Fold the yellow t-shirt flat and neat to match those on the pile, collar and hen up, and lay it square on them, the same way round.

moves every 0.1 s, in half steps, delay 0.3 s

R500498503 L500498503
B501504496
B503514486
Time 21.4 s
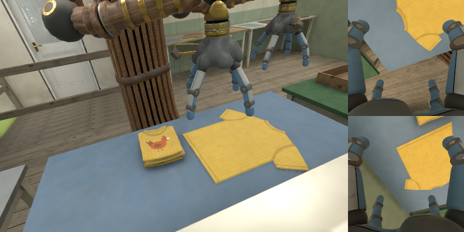C533 R523567370500600500574500567195t500390679i609500679m500609679r391500679e421504391 L605567449500600500426500433195t500610679i610500679m500390679r390500679e503504472

B506528472
L505502507 B509540460
B511550451
B513556445
B514558442
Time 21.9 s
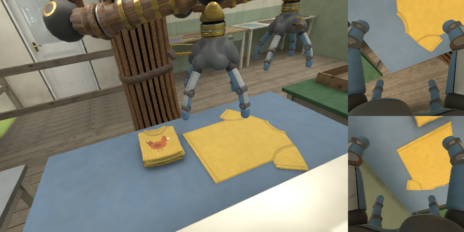C533 R520567370500600501579499561195t500390679i609500679m500609679r391500679e421504399 L607567443500600500421500439195t500610679i610500679m500390679r390500679e509504473

B514557443
B513552447
B511544454
B508534464
B505522477
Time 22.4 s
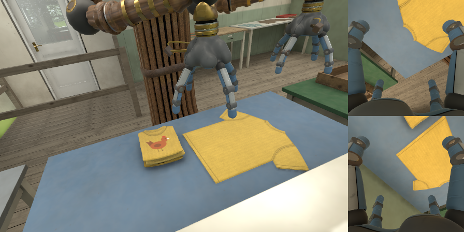C533 R516567374500600500589500545195t500390679i609500679m500609679r391500679e422504418 L616567428500600500411500455195t500610679i610500679m500390679r390500679e522504476

B502509491
hold
hold
hold
hold
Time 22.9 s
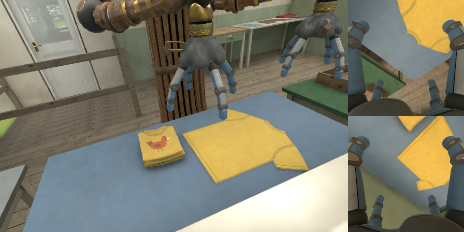C533 R514567375500600500593500536195t500390679i609500679m500609679r391500679e425504430 L618567419500600500407500464195t500610679i610500679m500390679r390500679e530504476

hold
hold
hold
R499498504
hold
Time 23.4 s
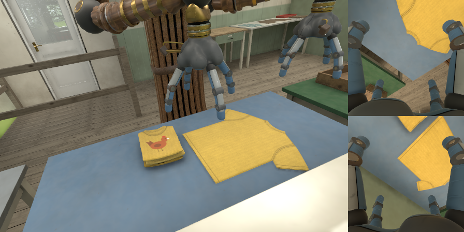C533 R513567374500600500593500536195t500390679i609500679m500609679r391500679e425504430 L617567419500600500407500464195t500610679i610500679m500390679r390500679e530504476

hold
R501498503 L503498503
L508500501498502499500
L515500499498504499500e518506498
L518500496496506499500e523510500
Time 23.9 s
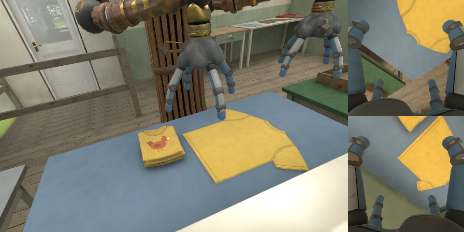C533 R513567375500600500593500536195t500390679i609500679m500609679r391500679e425504430 L617567419500600500407500464195t500610679i610500679m500390679r390500679e530504476

L523500496494506498500e526514503
L527500495494508498500e532518505
L530500494494512498500e538520508
L533502493492514497500e543522512
L534504494492514497500e546524515
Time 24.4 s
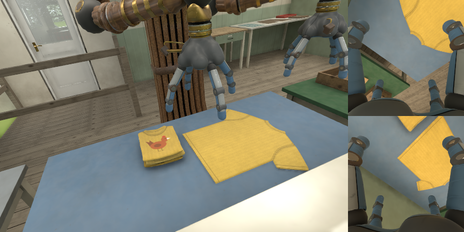C533 R513567374500600500593500536195t500390679i609500679m500609679r391500679e425504430 L623567417501600497405500469195t500610679i610500679m500390679r390500679e535508478

L535508498494516500500e549526518
L532512499494520500500e551530523
L531516503494522500500e553532528
L527520508494522500500e554532533
L522520510493522502500e554530537
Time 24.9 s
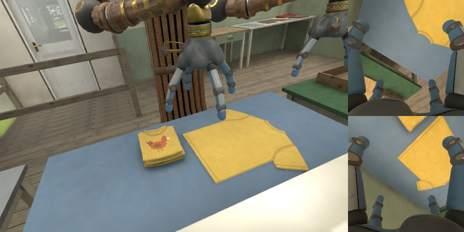C533 R513567374500600500593500536195t500390679i609500679m500609679r391500679e425504430 L632569415502600492401501484195t500610679i610500679m500390679r390500679e548515483

L515516510494522504500e553526535
L507508509495518507500e551520530
L502498505495514507500e547514524
L499490504495510507500e542510520
L492488505497508508500e541508517
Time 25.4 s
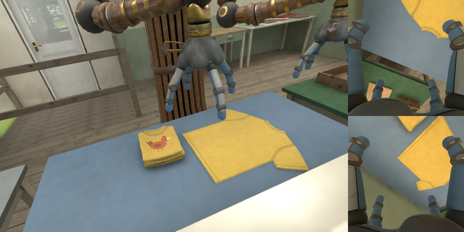C533 R513567375500600500593500536195t500390679i609500679m500609679r391500679e425504430 L636573416499599488400499503195t500610679i610500679m500390679r390500679e559522492

L485492505499510508500e539508516
L480498501502512507500e533506514
L475506493501512503500e526504512
L473512481503512499500e519502507
L468518477504512495500e516500504
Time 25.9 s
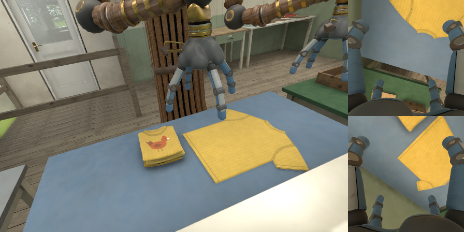C533 R513567375500600500593500536195t500390679i609500679m500609679r391500679e425504430 L633572416490599488401492515195t500610679i610500679m500390679r390500679e571526500

L466522477502512494500e511500504
L465524480502512494500e511500504
L465524485504510495500e511502504
L466526489504510495500e509502503
L467528492502510494500e508500503
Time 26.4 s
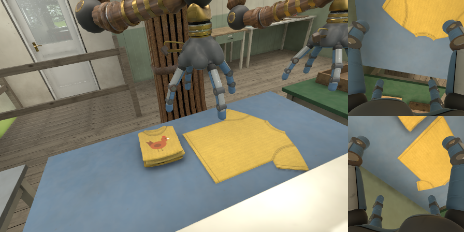C533 R513567374500600500593500536195t500390679i609500679m500609679r391500679e425504430 L624577410493600493404496526195t500610679i610500679m500390679r390500679e575527503

L469526493501510496500e508500503
L469524497503508497500e508500501
L470524500503508497500e506500500
L475522499501508498500e504500501
L478520502501506498500e504500500
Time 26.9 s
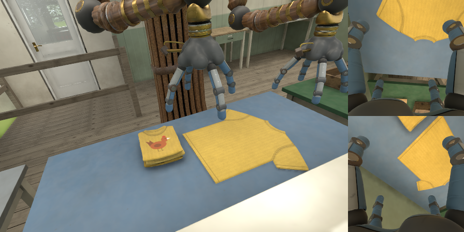C533 R513567375500600500593500536195t500390679i609500679m500609679r391500679e425504430 L616584407497600497406499534195t500610679i610500679m500390679r390500679e577528505

L482518504503504499500e504498500
L483514505503504499500e505498498
L488510504
L492508504500502500500
L495504502
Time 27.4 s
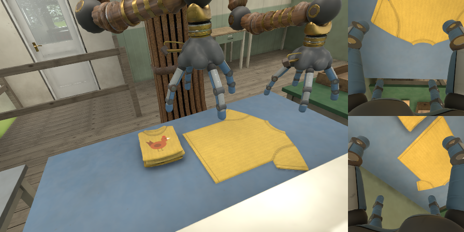C533 R513567374500600500593500536195t500390679i609500679m500609679r391500679e425504430 L610590407500600500408500539195t500610679i610500679m500390679r390500679e577529507

hold
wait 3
L500498504
L502496507
hold
hold
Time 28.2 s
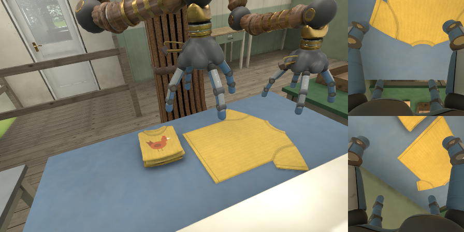C533 R513567374500600500593500536195t500390679i609500679m500609679r391500679e425504430 L608592407500600500408500540195t500610679i610500679m500390679r390500679e577529507

hold
hold
L499498497500502500500
L496494492498502499500
L492488486496504500500e510494489
L490486481496506500500e516492487
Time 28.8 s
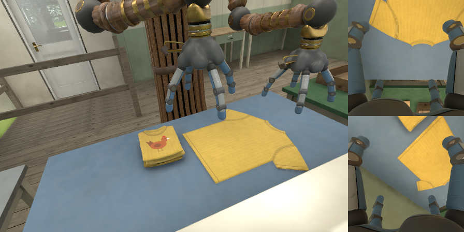C533 R513567374500600500593500536195t500390679i609500679m500609679r391500679e425504430 L608592408500600500409500540195t500610679i610500679m500390679r390500679e577529508

L488482474496508500500e516492480
L484478468493510502500e515490478
L483476464491510501500e517488478
L482474461491512501500e521486478
L480472461491512501500e524486475
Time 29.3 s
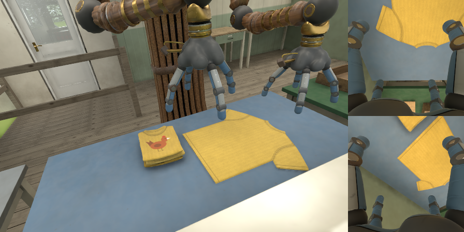C533 R513567375500600500593500536195t500390679i609500679m500609679r391500679e425504430 L605588401500600497411501546195t500610679i610500679m500390679r390500679e579528506

L480470461492514499500e526486476
L480472463492516499500e528484476
L479474465492516499500e532482478
L482476468492516499500e535482479
L484478473494516500500e537482480
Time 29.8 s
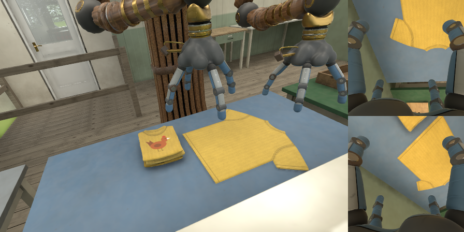C533 R513567374500600500593500536195t500390679i609500679m500609679r391500679e425504430 L599580389499599489418506557195t500610679i610500679m500390679r390500679e586525500

L486484480496516500500e539480482
L488488485496516499500e540480485
L490494492497516497500e541480487
L494500498499516497500e543480488
L499506504501516498500e544480491
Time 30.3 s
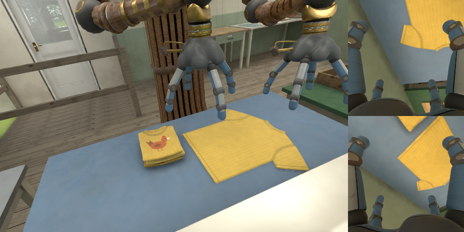C533 R513567374500600500593500536195t500390679i609500679m500609679r391500679e425504430 L595576381499599484427510568195t500610679i610500679m500390679r390500679e593521497

L501510509503514499500e543480493
L505512515503512499500e541480494
L508516520505512498500e539480498
L511520523505510498500e537480497
L512522526505508498500e534482500
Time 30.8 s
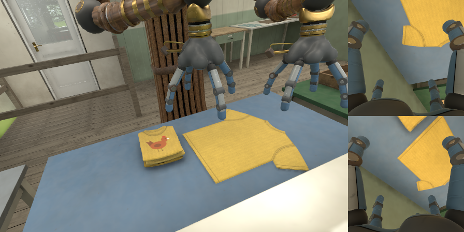C533 R513567374500600500593500536195t500390679i609500679m500609679r391500679e425504430 L594578382500599485439512578195t500610679i610500679m500390679r390500679e607516496

L512520526505508498500e530484498
L511520528507508498500e526486499
L512518526506506500500e524486498
L511516523504504500500e520486499
L510514519504502500500e514488497
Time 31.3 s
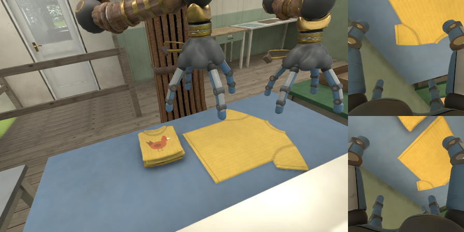C533 R513567375500600500593500536195t500390679i609500679m500609679r391500679e425505430 L597584388502599490446509584195t500610679i610500679m500390679r390500679e615513498

L507508515503502499500e510490495
L505504510e507494494
hold
L501498503502500501500
hold
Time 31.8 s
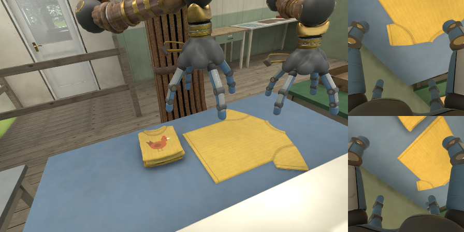C533 R513567375500600500593500536195t500390679i609500679m500609679r391500679e425504430 L599588392503600493448507585195t500610679i610500679m500390679r390500679e619511500

hold
L499500504
hold
hold
L499498504
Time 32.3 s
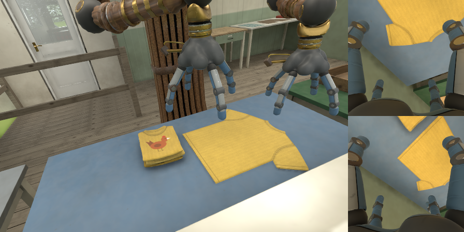C533 R513567374500600500593500536195t500390679i609500679m500609679r391500679e425504430 L599588392503600494448506585195t500610679i610500679m500390679r390500679e619511499

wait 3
Li503500499r497500499
Li514500494r486500494
Li519500491r481500491
Li524500487r476500487
Li518500489r482500489
Li516500489r484500489
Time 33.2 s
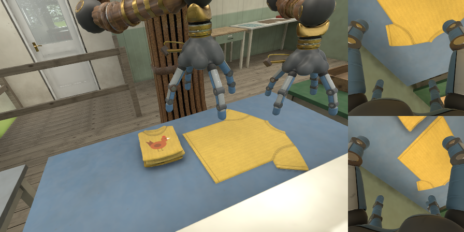C533 R513567375500600500593500536195t500390679i609500679m500609679r391500679e425504430 L599588392503600494448507585195t500610679i618500676m500390679r382500676e619511499

Li511500491r489500491
hold
hold
Ri504500499r496500499
Ri514500494r486500494
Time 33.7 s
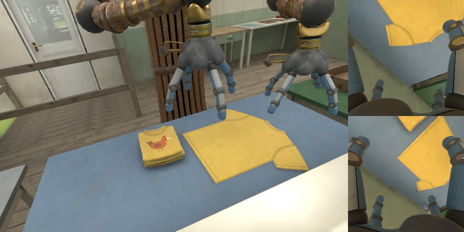C533 R513567375500600500593500536195t500390679i609500679m500609679r391500679e425504430 L599588392503600494448507585195t500610679i644500659m500390679r356500659e619511499

Ri521500489r479500489
Ri524500486r476500486
Ri519500488r482500489
Ri513500491r487500491
Ri509500493r491500493
